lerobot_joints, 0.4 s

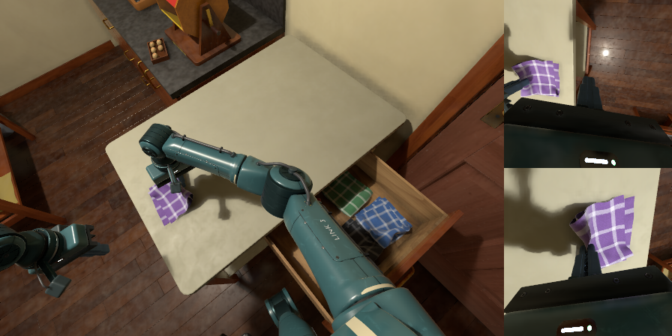R joints 62 13 -58 57 61 -90 32, 577 -94 875, -1 15 -99, -5 99 15, 3. L joints 74 36 -76 93 83 -87 50, 490 124 957, 0 -17 -99, 10 98 -17, 0. Torso joints 431. Base. Camera 209 -175 1505, 41 -17 -90, -56 -83 -9
{"right_j1.pos": 61.9, "right_j2.pos": 13.3, "right_j3.pos": -58.0, "right_j4.pos": 57.3, "right_j5.pos": 61.4, "right_j6.pos": -89.7, "right_j7.pos": 32.3, "right_grip.pos": 3, "left_j1.pos": 74.1, "left_j2.pos": 35.6, "left_j3.pos": -76.0, "left_j4.pos": 93.2, "left_j5.pos": 83.0, "left_j6.pos": -87.4, "left_j7.pos": 49.8, "left_grip.pos": 0, "t1.pos": 431.3, "forward.pos": 0.0, "left.pos": 0.0, "turn_left.pos": 0.0}

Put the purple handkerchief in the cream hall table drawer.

{"right_j1.pos": 62.3, "right_j2.pos": 16.3, "right_j3.pos": -53.3, "right_j4.pos": 62.4, "right_j5.pos": 66.0, "right_j6.pos": -92.0, "right_j7.pos": 32.6, "right_grip.pos": 5, "left_j1.pos": 74.1, "left_j2.pos": 35.6, "left_j3.pos": -76.0, "left_j4.pos": 93.1, "left_j5.pos": 83.0, "left_j6.pos": -87.3, "left_j7.pos": 49.8, "left_grip.pos": 0, "t1.pos": 431.4, "forward.pos": -0.1, "left.pos": 0.0, "turn_left.pos": 0.0}
